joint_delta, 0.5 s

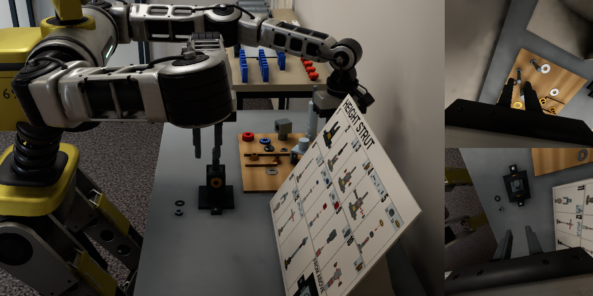R joints 105 36 -98 129 -80 83 2, 306 -95 171, 0 0 -100, 100 -1 0, 28. L joints 91 -1 -109 29 -73 82 -50, 606 75 103, 0 0 -100, -98 -19 0, 22. Torso joints 335. Base. Camera 308 -1038 669, 3 89 -46, 100 -3 0

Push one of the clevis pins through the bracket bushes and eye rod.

L469492495482493475520500 B500500500
